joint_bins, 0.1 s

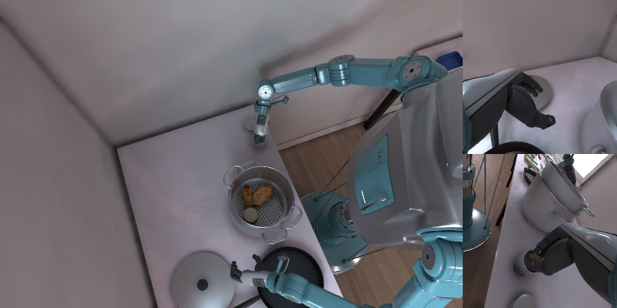R joints 33 35 -42 62 87 -65 -85, 439 -259 78, 0 0 -100, 13 99 0, 14, tips 15 30 124, 21 59 126, 4 60 126. L joints 3 35 -21 95 24 -33 64, 476 250 130, 27 -56 -78, -90 -43 0, 59, tips 15 -10 124, 21 -84 125, 4 -84 125. Torso joints 480. Base. Camera 513 338 1380, 3 -36 -93, -100 -8 0

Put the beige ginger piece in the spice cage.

128 128 128 128 128 128 128 0 128 123 130 128 130 129 127 130 129 128 128 128 128 128 128 128 156 128 128 128 128 128 128 128 128 128 128 128 128 128
